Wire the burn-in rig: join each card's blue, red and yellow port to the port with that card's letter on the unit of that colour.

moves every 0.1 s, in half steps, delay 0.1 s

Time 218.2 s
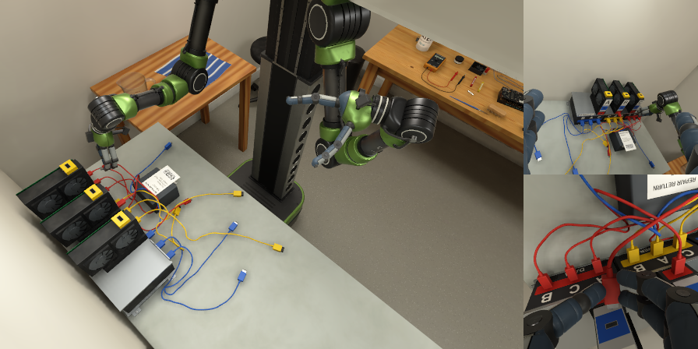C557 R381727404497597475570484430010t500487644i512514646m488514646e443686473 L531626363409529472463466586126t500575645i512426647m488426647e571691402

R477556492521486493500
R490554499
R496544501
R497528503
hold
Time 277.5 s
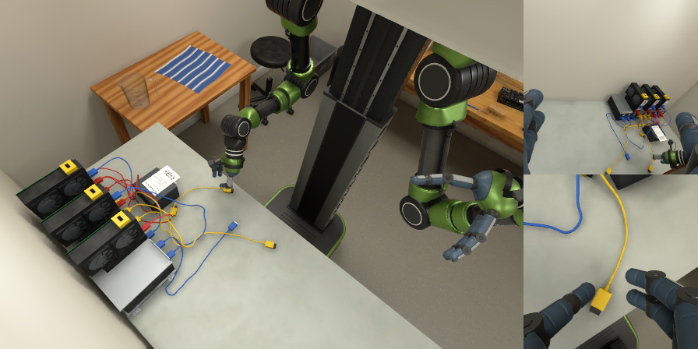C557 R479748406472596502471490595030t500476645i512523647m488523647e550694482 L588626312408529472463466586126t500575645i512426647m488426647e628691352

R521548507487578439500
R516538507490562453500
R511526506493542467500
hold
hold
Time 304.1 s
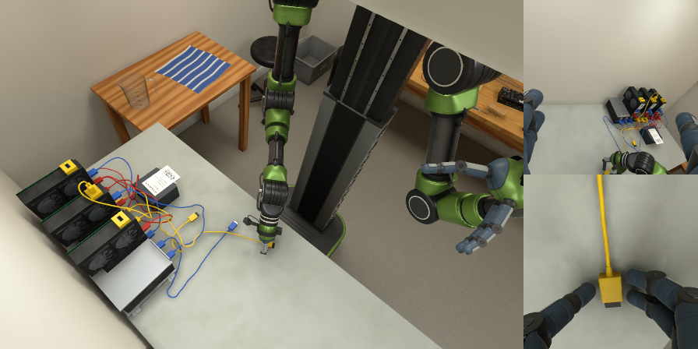C557 R522763352508600497529500596030t500476646i512523646m488523647e528689455 L588616312408529472463466586126t500575645i512426647m488426647e628680352

Rt500505500i500496501m500495500
Rt500506500i500496501m500494500
Rt500506500m500494500
Rt500505500i500495500m500494500
Rt500501500i500494500m500499500
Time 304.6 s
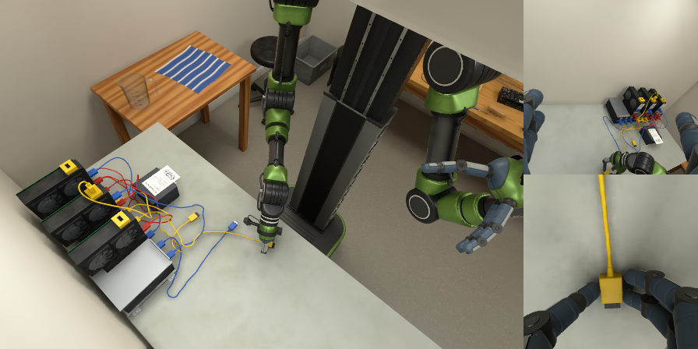C557 R522763352508600497529500596021t500482646i512522647m488518647e528689455 L589616312408529472463466586126t500575645i512426647m488426647e628680352

Rm500499499
Ri500495500
Rt500509497i500495499m500492498
Rt500521490i500486495m500483494
Rt500531483i500478490m500475489
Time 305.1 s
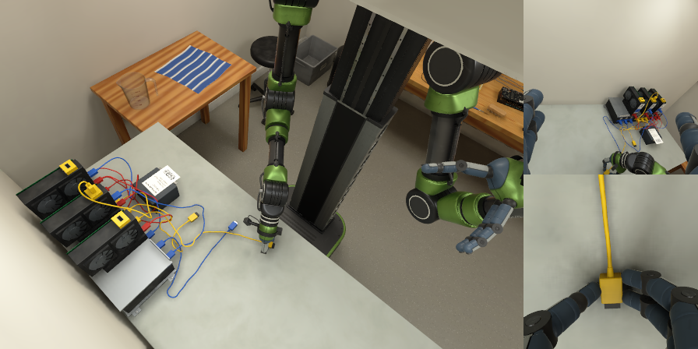C557 R522763352508600497529500596018t500483646i512519647m488517647e528689455 L589616312408529472463466586126t500575645i512426647m488426647e628680352

R499502504t500529484m500475489
R499496504t500527486i500478491
R499486504t500528485i500477490m500474488
R500474503i500476490m500473488
R500462503
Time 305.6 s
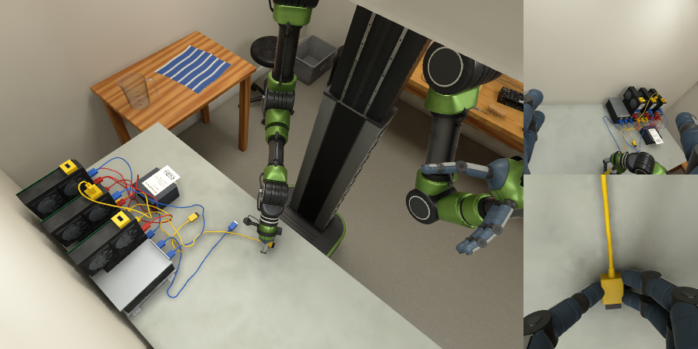C557 R522763352508600497529500596015t500485644i512518646m488517647e528689455 L588616312408529472463466586126t500575645i512426647m488426647e628680351

R501458504
R501458504
R500468503
hold
hold
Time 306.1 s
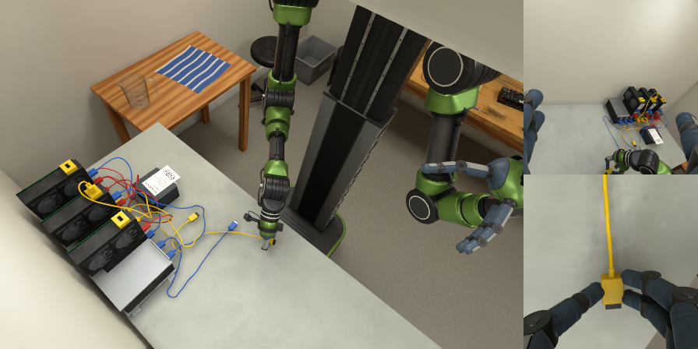C557 R522756352508600497529501596015t500485644i512518646m488517647e528689456 L588616312408529472463466586126t500575645i512426647m488426647e628680351

hold
hold
hold
R499480504500510492500
R499454507500520480500
R494412511499538462500
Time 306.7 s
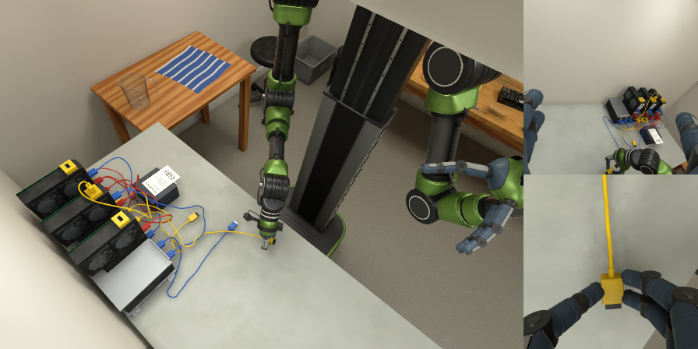C557 R522753352511599497532499595015t500485644i512518646m488517647e528689457 L588616312408529472463466586126t500575645i512426647m488426647e628680352

R492376517499554448500
R487346524497568435500
R484330530497576429500
R479324535496580425500
R470324541497580424500
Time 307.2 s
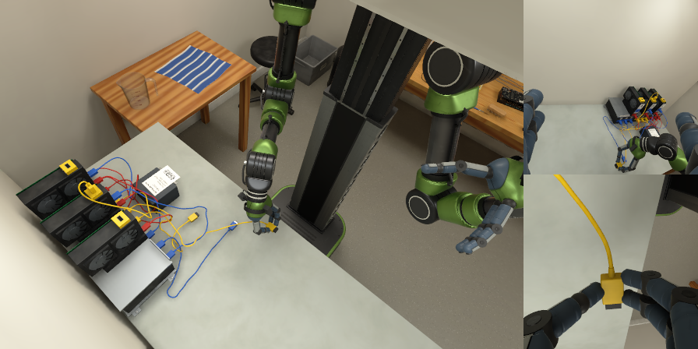C557 R521730355541590485561485577015t500485644i512518646m488517647e528689460 L588616312408529473463466586126t500575645i512426647m488426647e628680352

R456330552496580422500
R445338561496578422500
R429350574496578422500
R418362585494578421500
R404376593493578422500t500527486
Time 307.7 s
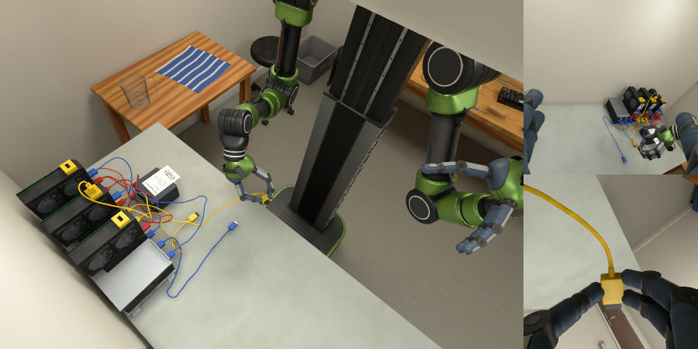C557 R512698364564561454577450541015t500485644i512518646m488517647e531689465 L588616312408529473463466586126t500575645i512426647m488426647e628680352

R394388600493576422500
R384402602493576422500
R377414603492574421500
R368426603490572419500
R361438602490572419500
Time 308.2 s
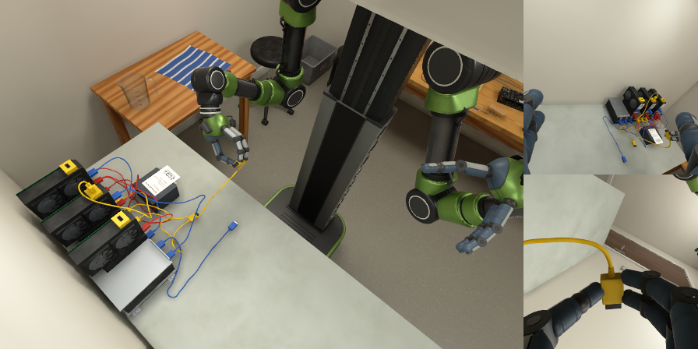C557 R492677381555526421554417510015t500485644i512518646m488517647e536689466 L588616312408529472463466586126t500575645i512426647m488426647e628680352

R353450596489570421500
R347462590487568419500
R342476585487566419500
R337488578486564418500
R333500571484562419500
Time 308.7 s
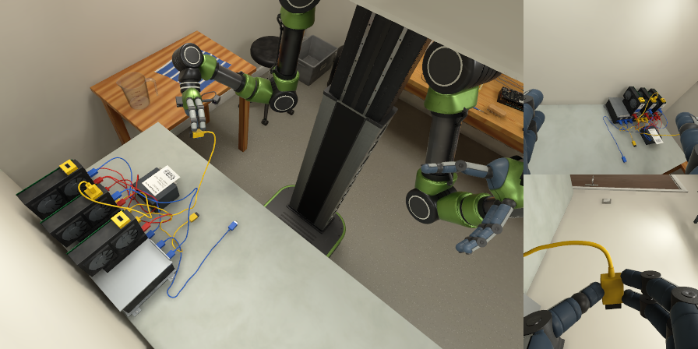C557 R463668397520499402507400502015t500485644i512518646m488517647e531689461 L588616312408529473463466586126t500575645i512426647m488426647e628680351

R332510561483562418500
R330522551482560419500
R330530540480558418500
R330538525479554419500
R330544508477552418500
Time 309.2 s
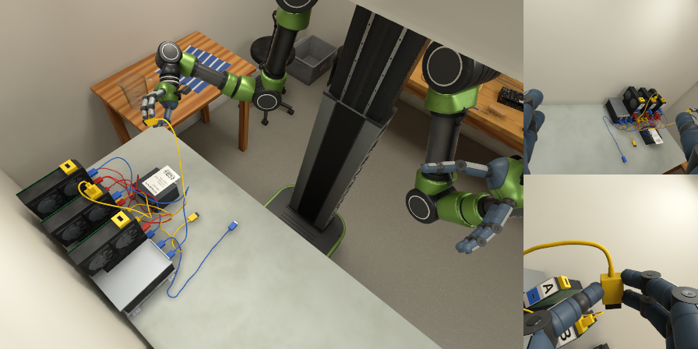C557 R430671407478489403459411520015t500485644i512518646m488517647e518689462 L588616312408529472463466586126t500575645i512426647m488426647e628680351

R336552486475548418500
R342558463473546419500
R353564438470544419500
R361568418470542419500
R374572400469538421500
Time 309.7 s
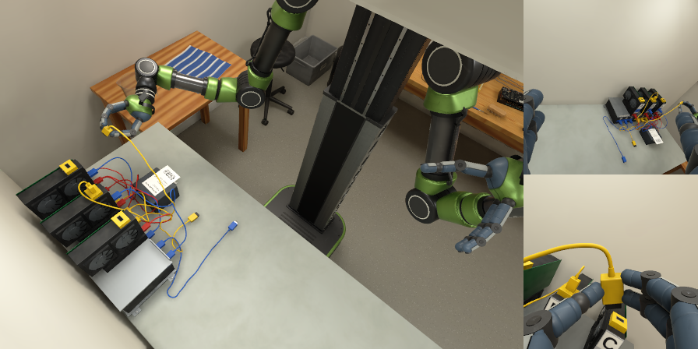C557 R396682401443495418430452552015t500485644i512518646m488517647e501685460 L588616313408529472463466586126t500575645i512426647m488426647e628680352

R384570395468534425500
R397564411470528436500t500526487i500476489m500473487
R408552439477522449500
R421536477486514469500
R431522510
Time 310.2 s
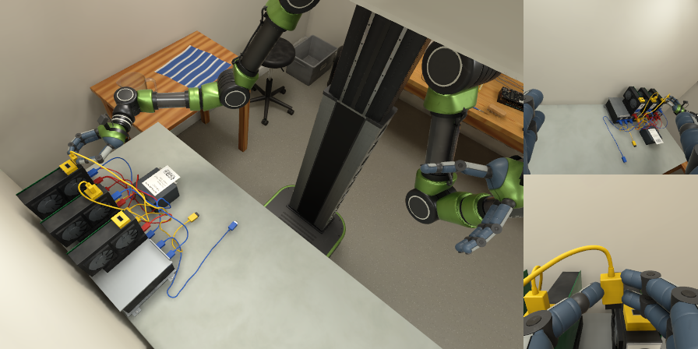C557 R375694387430508429429492570015t500485644i512518646m488517647e486679454 L588616312409530472463466586126t500575645i512426647m488426647e628680352

R448510527496504493500
R463504528
R479500518
hold
hold
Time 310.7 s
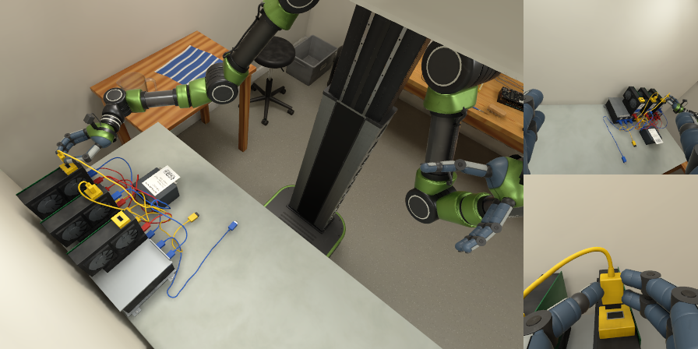C557 R368696390429509430430495571015t500485644i512518646m488517647e479675454 L588616313409529472463466586126t500575645i512426647m488426647e628680352

hold
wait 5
R504498501
hold
hold
R501498501
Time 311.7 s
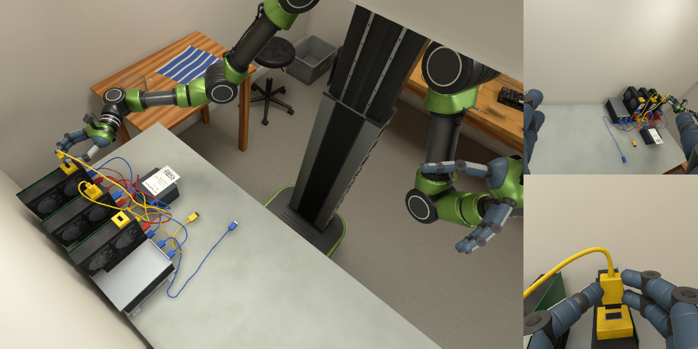C557 R367696390429509430430495571015t500485644i512518646m488517647e479675454 L588616312409529472463466586126t500575645i512426647m488426647e628680352

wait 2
R503506503501500501500
R504514504503502503500
R504520504
R503520503
R499516499
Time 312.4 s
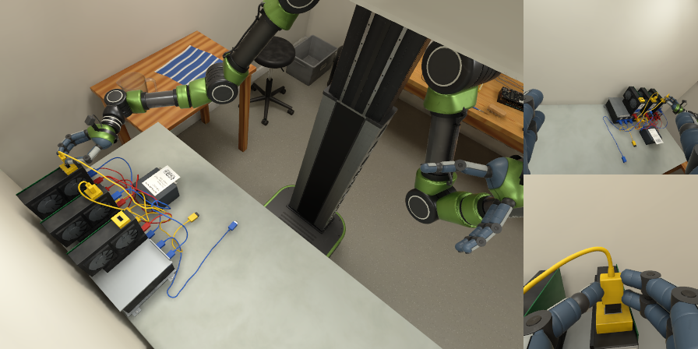C557 R368698391428509431430494571015t500485644i512518646m488517647e479675454 L588616312408529472463466586126t500575645i512426647m488426647e628680352

R496512496
R496512496
R499516499
R501528501501500499500
R501542501504500496500i500476489m500472486
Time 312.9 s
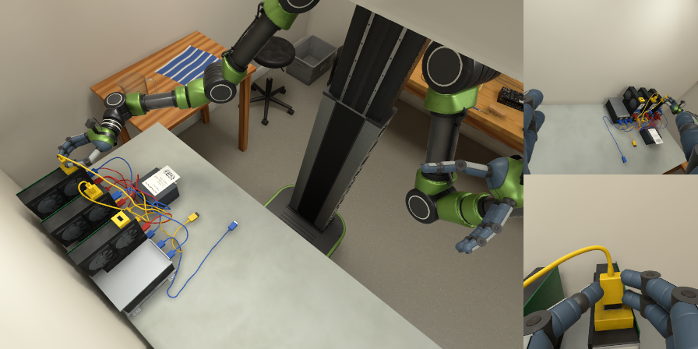C557 R367700390428508431430493572015t500485644i512518646m488517647e478674454 L588616313408529472463466586126t500575645i512426647m488426647e628680352

R500552500506500494500
R500558500507500493500
R500552500t500530483i500477490m500474488
R501550501
R501534501501500493500
